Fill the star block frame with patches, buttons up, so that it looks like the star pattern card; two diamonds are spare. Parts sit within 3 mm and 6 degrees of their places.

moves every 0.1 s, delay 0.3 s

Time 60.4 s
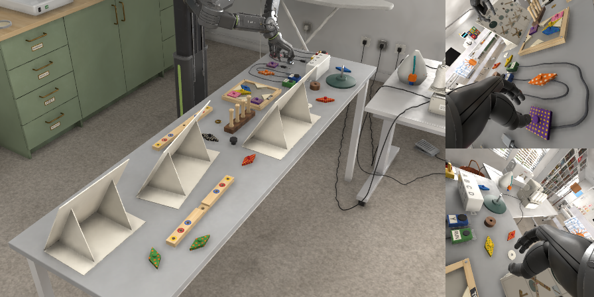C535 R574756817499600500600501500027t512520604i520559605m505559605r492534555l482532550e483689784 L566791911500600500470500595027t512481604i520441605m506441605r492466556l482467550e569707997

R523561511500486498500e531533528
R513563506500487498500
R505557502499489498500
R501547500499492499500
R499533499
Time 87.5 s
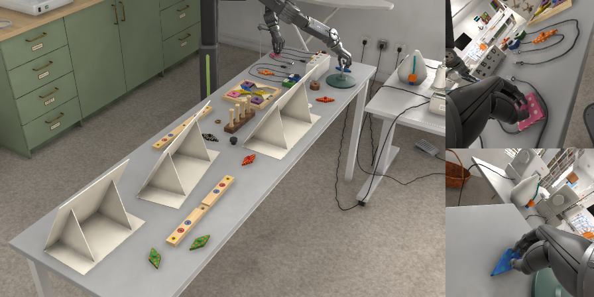C535 R664803897500600500598500479009t513527604i520549606m505549605r492533556l482533551e579720882 L574803947500600500454500589009t512473605i521452606m506451606r492466555l482467549e567741999

Rt501506499m500498499r500500497 Lt500494498i499503499l500500498
Rl500500498
Rr500500498l500500498
Rr500501498 Lr500499499l500499499
hold
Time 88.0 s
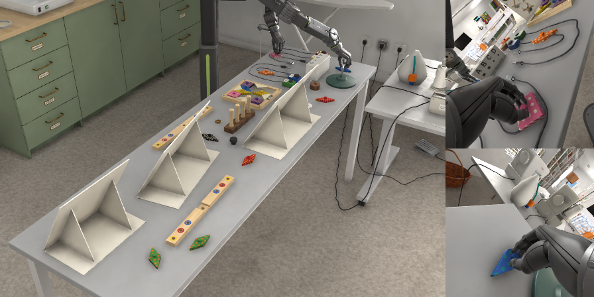C535 R664803897500600500598500479008t513527605i520548606m505549605r492534553l482533549e579720882 L574803947500600500454500589008t513471605i520451605m506450606r492467552l482467547e567741999

hold
R498487501 L499487501
R498473501 L499473501
R497455502e500474473 L499457500e514486505
R494444505500499501500 L499449500e518483503
R490438511500498501500 L498452500
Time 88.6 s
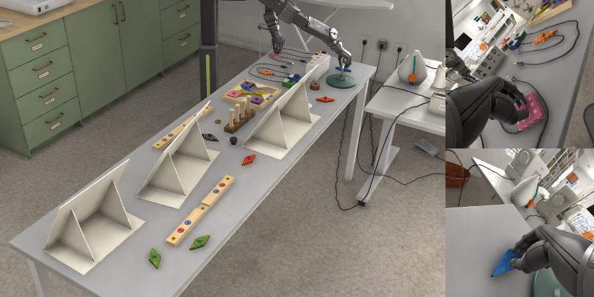C535 R664801897500600500598500479008t513527605i520548606m505549605r492534551l482533547e579720882 L574801947500600500454500589008t512471605i520451605m506450606r492466551l482466546e567741999

R484438518 L498460501
R477444527500498501500 L499475501
R470453534500498501500 L499487501
R466465540500497501500e498485491
R466476541e501490497
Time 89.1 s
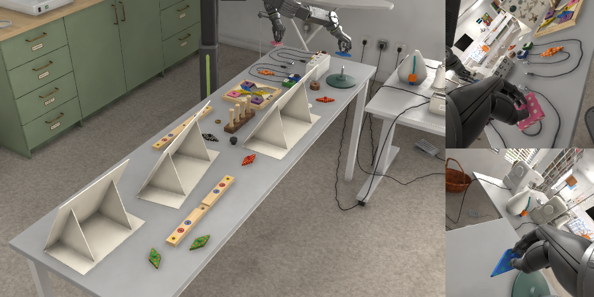C535 R661779901501600500598499481008t513528605i520548606m505549605r492534551l482533547e578708869 L574783947500600500454500589008t512471605i520451605m506450606r492466551l482466546e572735999

R469486538
R475492530500499501500
R484496519
R491498510
hold
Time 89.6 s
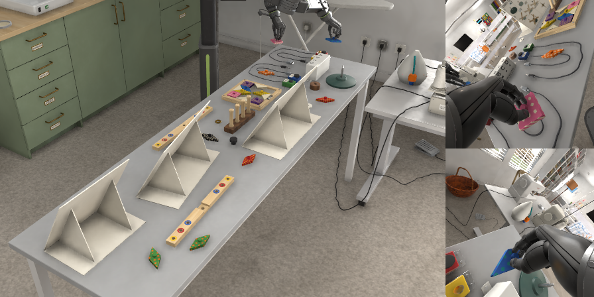C535 R648766917501600500599499483008t513528605i520548606m505549605r492534551l482533547e577702865 L574781948500600500454500589008t512471605i520451605m506450606r492466551l482466546e573734999

hold
hold
hold
B499498498
B496491493
B492482484
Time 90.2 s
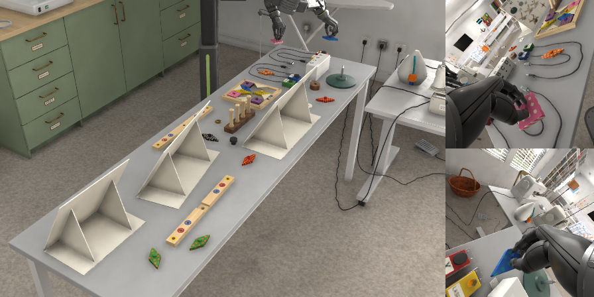C535 R646766920500600500599500484008t513528605i520548606m505549605r492534551l482533547e577702865 L574781947500600500454500589008t512471605i520451605m506450606r492466551l482466546e573734999

B487472475
R497500495501500499500 B483463467
R497500496 B479455461
B476449455
B473445450
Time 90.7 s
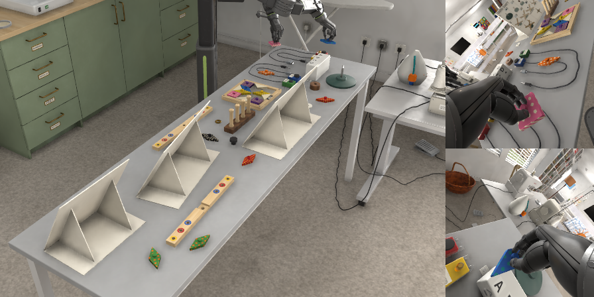C535 R639766905499600499598500478008t513528605i520548606m505549605r492534551l482533547e569702855 L569781936500600499459500591008t512471605i520451605m506450606r492466551l482466546e573734999

B471441446
B469438444
B469437444
B469438444
B471441446
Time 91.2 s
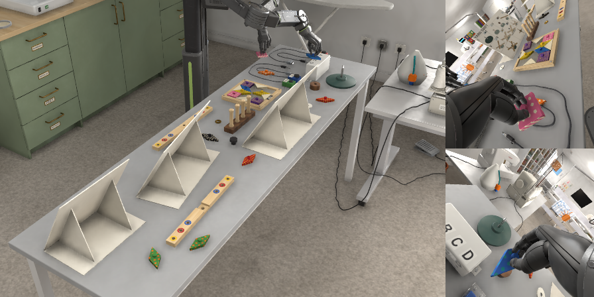C535 R610766854500600500592500462008t513528605i520548606m505549605r492534551l482533547e535703820 L547781897500600500475500597008t512471605i520451605m506450606r492466551l482466546e569734995

B473445450
B476450455
B479457461
B483465468
B487473476
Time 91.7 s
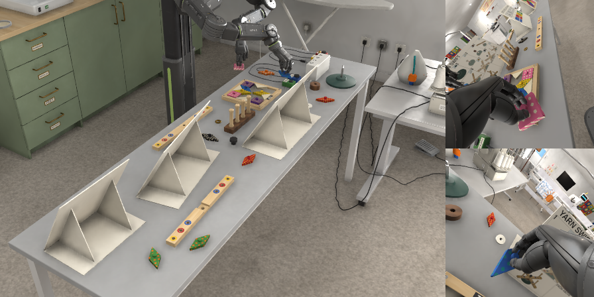C535 R568766805500600500583500444008t513528605i520548606m505549605r492534551l482533547e487703786 L514781859500600500495500600008t512471605i520451605m506450606r492466551l482466546e555734951

B492482485
B497492493
hold
hold
hold
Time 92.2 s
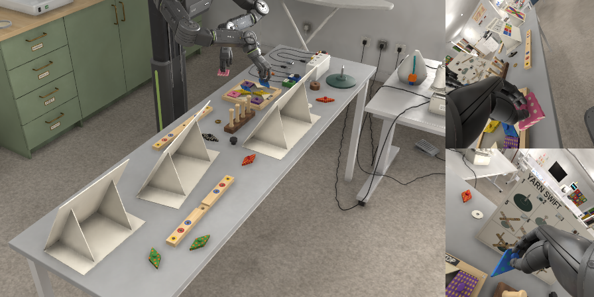C535 R545766785501600500578500437008t513528605i520548606m505549605r492534551l482533547e460703772 L496781844500600500504500600008t512471605i520451605m506450606r492466551l482466546e544734929

Lt499495499i500502500m499504499
hold
hold
R500499501
hold
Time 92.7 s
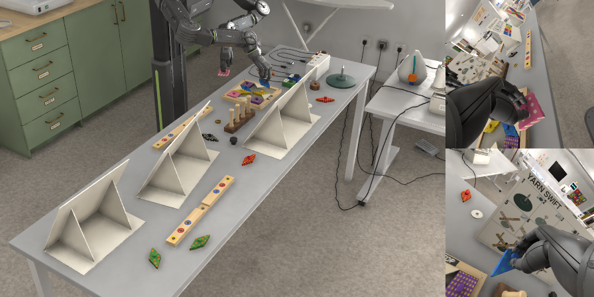C535 R545766785500600500578500437008t513528605i520548606m505549605r492534551l482533547e459703772 L497781844500600500504500600008t512471605i520451605m505450606r492466551l482466546e544734928

hold
hold
hold
L511500498500502500500
L525502495500505500500
L542503490500508500500
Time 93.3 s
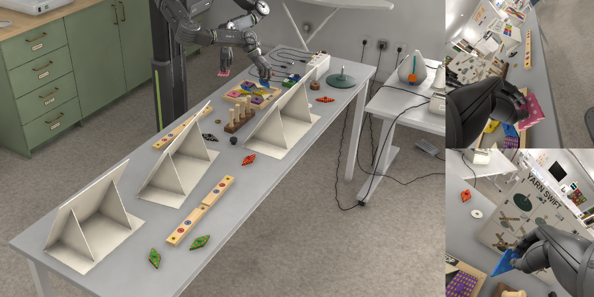C535 R545766785500600500578500437008t513528605i520548606m505549605r492534551l482533547e459703772 L497781844500600500504500600008t512472605i520451606m505450606r492466551l482466546e544734928

L554504487500511500500
L562504486500512500500
L565504485499512500500e523461494
L566504485499512500500e520461488
L567503484499512500500e516464483
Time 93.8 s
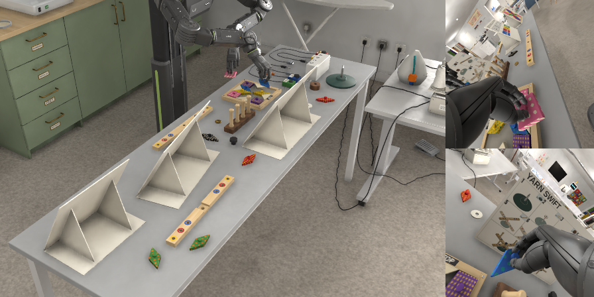C535 R545766785500600500578500437008t513528605i520548606m505549605r492534551l482533547e459703772 L508782842500600501512499599008t512472605i520451606m505450606r492466551l482466546e549728929

L567504484500512500500e510473480
L566505484500511500500
L560510485499511500500t501494499i499502499m500504498
L551516487499511500500
L533523493499508500500
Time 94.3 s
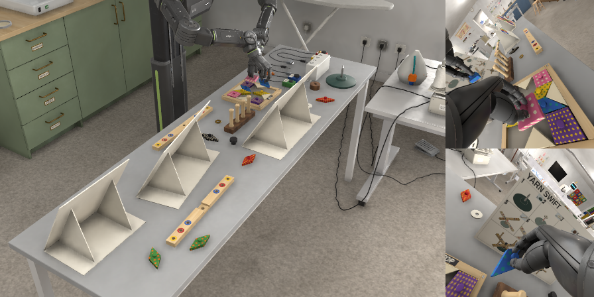C535 R545766785500600500578500437008t513528605i520548606m505549605r492534551l482533547e459703772 L536785835500600501530499595008t512472605i520451606m505450606r492466551l482466546e557713924

L516526497499505499500
L504520500
hold
hold
hold
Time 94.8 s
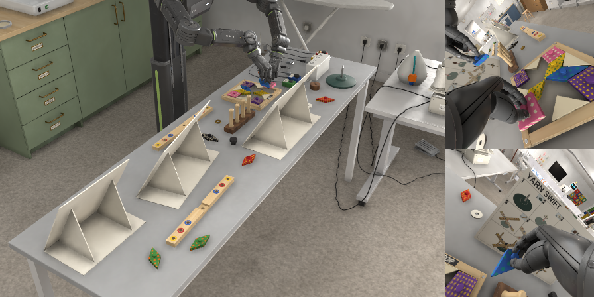C535 R545766785500600500578500437008t513528605i520548606m505549605r492534551l482533547e458703772 L556793830500600500543500590008t512472605i520451605m505451606r492466551l482466546e553719915

hold
hold
hold
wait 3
L499500501
L499502501
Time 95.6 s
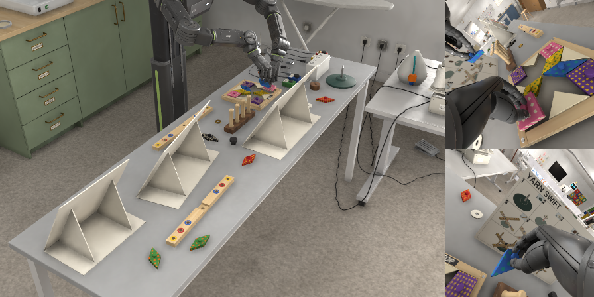C535 R545766785500600500578500437008t513528605i520548606m505549605r492534551l482533547e458703772 L556795830500600500543500590008t512472605i520451605m505451606r492466551l482466546e552719915

L500504501
L500505501
L499506501
L499506501500499500500
L499507501
L499507501
L499507501
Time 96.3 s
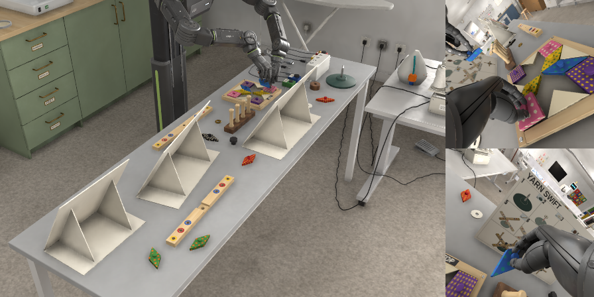C535 R545766785500600500578500437008t513528605i520548606m505549605r492534551l482533547e458703772 L556797830500600500543500590008t512472605i520451605m505451606r492466551l482466546e552721915

hold
L499502501
hold
hold
Lt500496499i500501500m500502500
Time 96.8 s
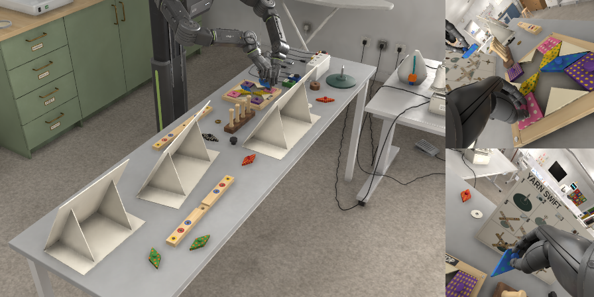C535 R545766785500600500578500437008t513528605i520548606m505549605r492534551l482533547e458703772 L556800830500600500542500591008t512472605i520451605m505451606r492466551l482466546e550723914

Lt500499500m500501500
Lt500501500i500499500m500499500
Lt500502500i500498500
Lt500502500m500498500
Lt500503500i500497500m500497500
Lt500505500i500496500m500495500r500500501l500500501
Lt501503499i500497500m500497499r500500502l500501502
Lt501501499
Lr500500502l500501502
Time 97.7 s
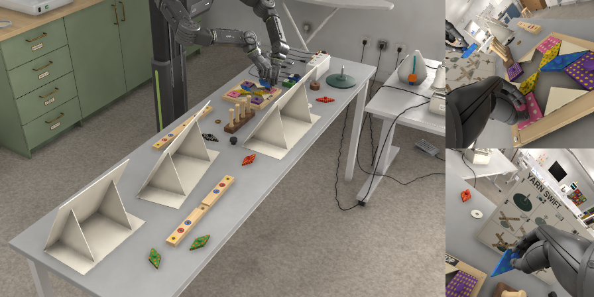C535 R545766785500600500578500437008t513528605i520548606m505549605r492534551l482533547e459703772 L556800830500600500542500591015t512475605i520448605m505447606r492466551l482466546e550723914

R499501504 L499495501
R497507513500499500500 L499484501r500500502l500500501
R495515524500497500500 L501471506500499500500t500504500i500496500m500496500l501500501e513481511
R493525538500496500500 L504461519500496500500i500495500e519473527
R491532547500495500500 L508458535500493501500i500496500e520469542
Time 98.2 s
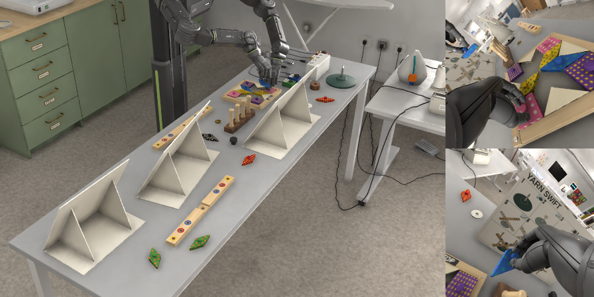C535 R545766785500600500578500437008t513528605i520548606m505549605r492534551l482533547e459703772 L556800830500600500542500591019t513476604i520446606m505445605r492466554l482467549e550723914

R490536553500494500500 L510464547500491501500
R491538553500494500500 L511473551500492501500
R491541547500494500500 L510483546500493501500
R493541538500495500500e511526519 L507489536501495501500
R495538523e508521516 L504494521
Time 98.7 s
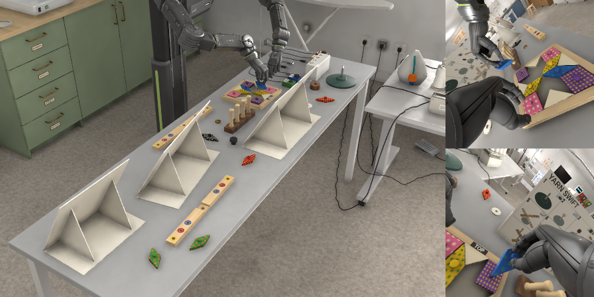C535 R543778802500600500582500442008t513528605i520548606m505549605r492534551l482533547e462709775 L559785841501600500535500594027t512480604i520441606m505441605r492466555l483467550e557712926

R497530511e505515512
R498519503 L500499503
L499499501500500500500
hold
hold
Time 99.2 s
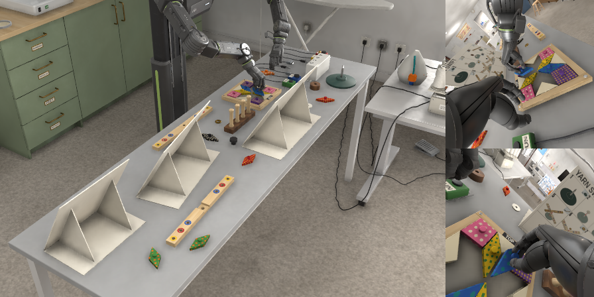C535 R541794814500600500584500446008t513528605i520548606m505549605r492534551l482533547e466720782 L562781852500600500530500595027t512480604i520441606m505441605r492466555l483467550e558708940

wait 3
L499500499
R499499499
hold
R499499499
hold
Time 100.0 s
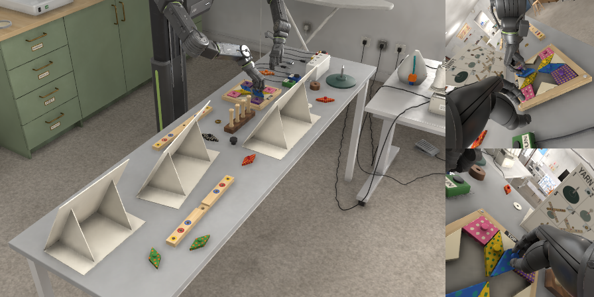C535 R541795814500600500584500446008t513528605i520548606m505549605r492534551l482533547e466721783 L562781852500600500530500595027t512480604i520441606m505441605r492466555l483467550e558708940

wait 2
R499501500
R499503500
R499505500
R499506500
R499506500
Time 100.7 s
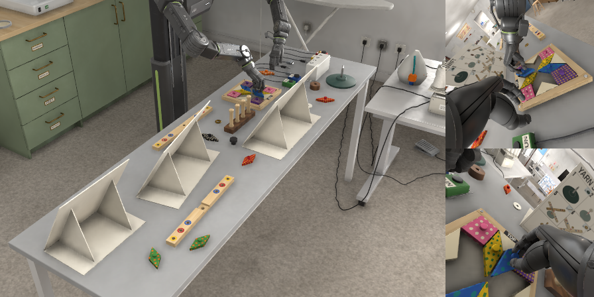C535 R541795814500600500584500446008t513528605i520548606m505549605r492534551l482533547e466721783 L562782852500600500530500595027t512480604i520441606m505441605r492466555l483467550e558708940

R499507500
R499507500
R499507500
R499506500
hold
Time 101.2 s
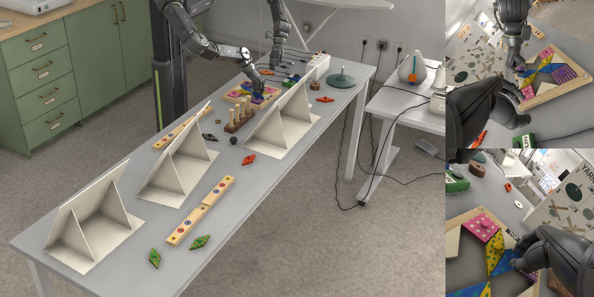C535 R541798814500600500584500446008t513528605i520548606m505549605r492534551l482533547e466722784 L562782852500600500530500595027t512480604i520441606m505441605r492466555l483467550e558708940

hold
hold
Ri500498500m500499500l500501499
Rt500502500i500499500
Rt500499500i500501500m500501500l500499500
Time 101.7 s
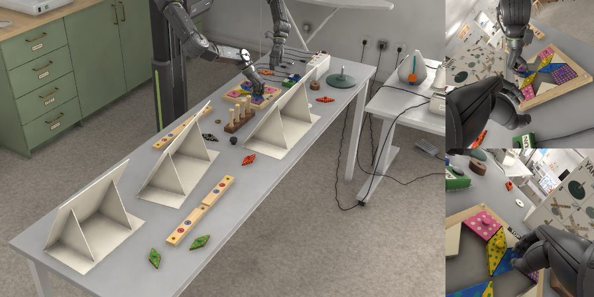C535 R541800814500600500584500446008t513528605i521549606m505549605r492534551l482533546e466723785 L562781852500600500530500595027t512480604i520441606m505441605r492466555l483467550e558708940

R499500500t500498500l500499501
Rt500498500i500502500m500502500
Rt500497500i500503500m500503500
Rt500496500i500505500m500505500
Rt500498500r500500502l501500501
Ri499503500m500502500
Rt500501499i499501499l501500501
R499498501r500500502l500500501 L499498500500499500500
R499489501l500500501 L498492503500496500500
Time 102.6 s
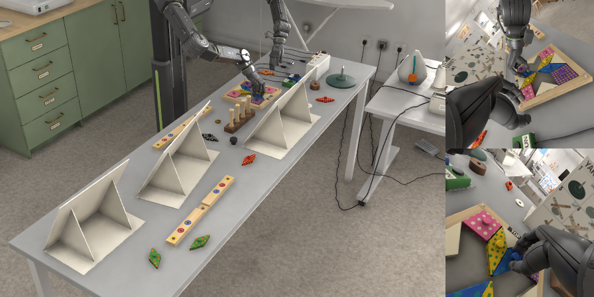C535 R541800814500600500584500446019t512523605i520554606m505554605r492534552l482533548e465723785 L562782852500600500530500595027t512480604i520441606m505441605r492466555l483467550e558708940

R498477502500499500500t500498500i500502500m500502500l500500501 L497484507500493500500
R494466513500493500500t500496500i500504500m500505500r500500501l500500501e499483488 L497473512500488500500
R488461528500486500500m500504500r500499501e500480488 L496465516500484500500
R482467543500480500500e502484492 L496459519500481500500
R478475553500478500500e505491498 L495457520500480500500
R476484559500477500500e508498504 L496456520500480500500
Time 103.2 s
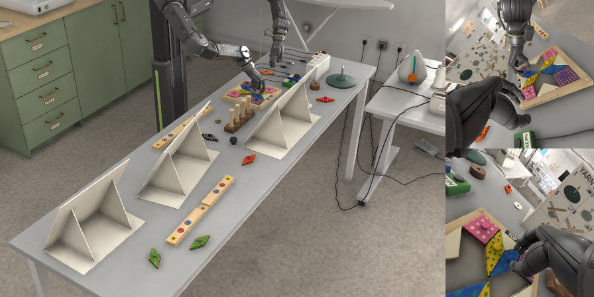C535 R540793816500600500586500450023t512521604i520557605m505558605r492534555l482533549e465719782 L562776854500600500521500598027t512480604i520441606m505441605r492466555l483467550e558703946

R475489562501477500500e511503508 L496457519500480500500
R475492563501477501500e514505512 L496459518500481500500
R475494562501477501500e516506514 L496461517500482500500
R476494560500478500500e518506517 L496467515500485500500
R477495555500480500500e518506518 L497474511500488500500
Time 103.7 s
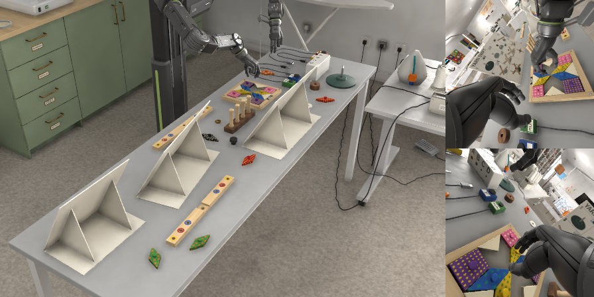C535 R532784836501600499597499476026t512520604i520559605m505559605r492534555l482533550e467717782 L560760862500600500495500600027t512480604i520441606m505441605r492466555l483467550e557696957

R480495546500483500500e515505516 L498484507
R484496536501486500500e512503514 L498492503
R490497523501491500500
R494499511
hold
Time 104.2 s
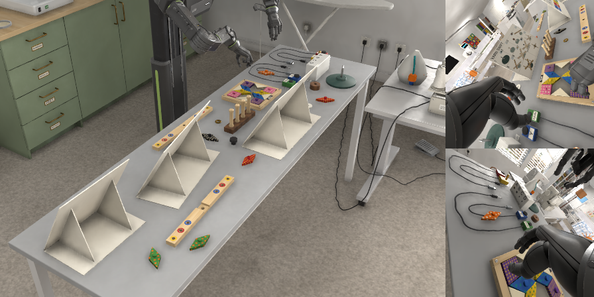C535 R522782861500600499600500508026t512520604i520559605m505559605r492533555l482533550e475720790 L560747868501600499474501597027t512480604i520441606m505441605r492466555l483467550e554691965

hold
hold
hold
B500498500
B500495500
B499491500
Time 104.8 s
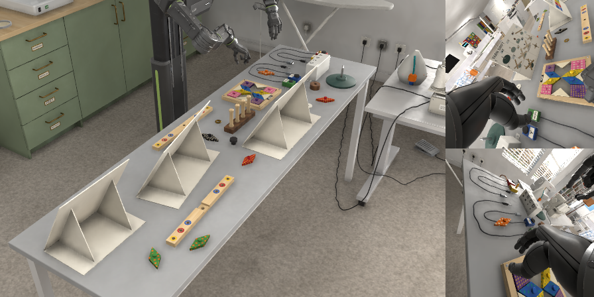C535 R521781866500600500599500514026t512520604i520559605m505559605r492533555l482533550e476721791 L560746868500600500474500597027t512480604i520441606m505441605r492466555l483467550e554691965

R498499499 B499487500
B499483500
B499479500
B498475500
B498471500
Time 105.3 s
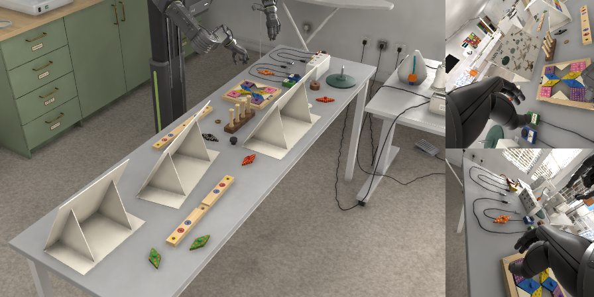C535 R518781862500600500599500514026t512520604i520559605m505559605r492533555l482533550e474721788 L557746864500600500474501597027t512480604i520441606m505441605r492466555l483467550e552691962

B498468500
B498464500
B498461499
B497457499
B497454500
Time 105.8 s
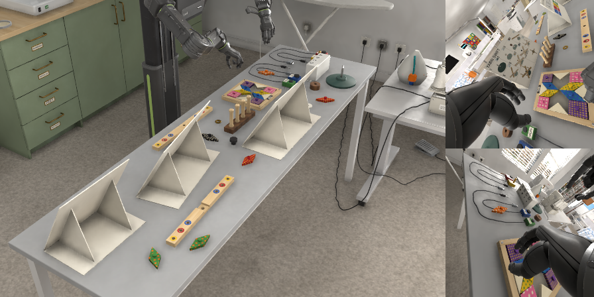C535 R510781850500600500599500514026t512520604i520559605m505559605r492533555l482533550e466721777 L548746852500600500474501597027t512480604i520441606m505441605r492466555l483467550e544691951

B497451500
B497448500
B496444500
B496442500
B496439499
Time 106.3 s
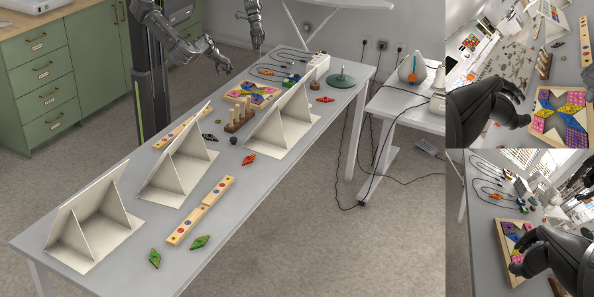C535 R496781831500600500599500514026t512520604i520559605m505559605r492533555l482533550e452721758 L534746833500600500474501597027t512480604i520441606m505441605r492466555l483467550e531691932

B496437499
B496434500
B496433500
B496431500
B496429500
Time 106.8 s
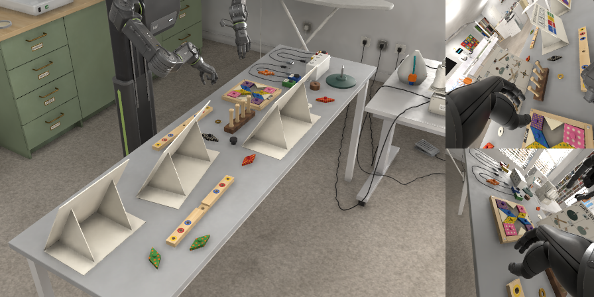C535 R477781805500600500599500514026t512520604i520559605m505559605r492533555l482533550e434721733 L516746807500600500474500597027t512480604i520441606m505441605r492466555l483467550e512691906

B495427500
B495425499
B495424499
B495423500
B495423500
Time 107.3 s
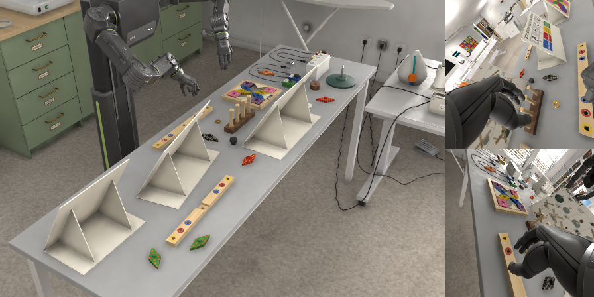C535 R455781774500600500599500514026t512520604i520559605m505559605r492533555l482533550e412721703 L494746776500600500474500597027t512480604i520441606m505441605r492466555l483467550e491691876

B495422500
B495422500
B495422500
B495422499
B495422499
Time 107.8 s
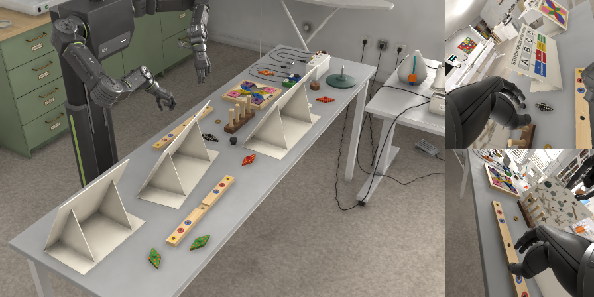C535 R431781741500600500599500513026t512520604i520559605m505559605r492533555l482533550e388721670 L470746743500600500474500597027t512480604i520441606m505441605r492466555l483467550e467691843

B496422500
B496423500
B495424500
B495425499
B495426499
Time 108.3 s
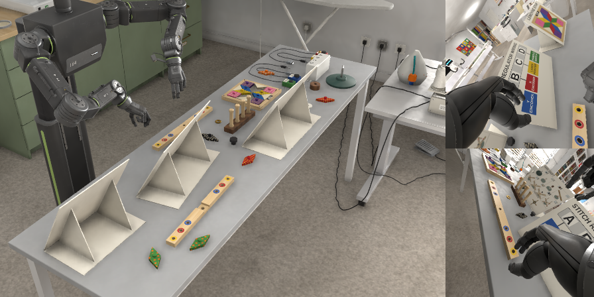C535 R404781704500600500599500513026t512520604i520559605m505559605r492533555l482533550e359721630 L443746706500600500474500597027t512480604i520441606m505441605r492466555l483467550e438691803

B495427500
B496429500
B496431500
B496433499
B496435500
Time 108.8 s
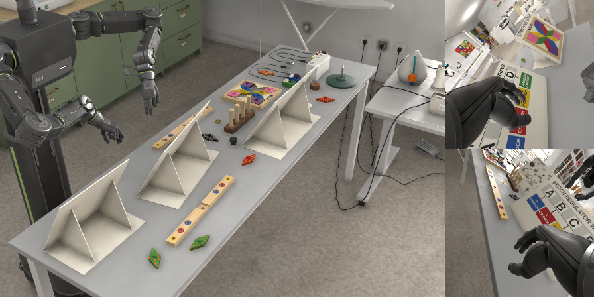C535 R383781676500600500599500513026t512520604i520559605m505559605r492533555l482533550e340721604 L422746677500600500474500597027t512480604i520441606m505441605r492466555l483467550e419691777

B496438500
B496440500
B496443499
B497446500
B497449500
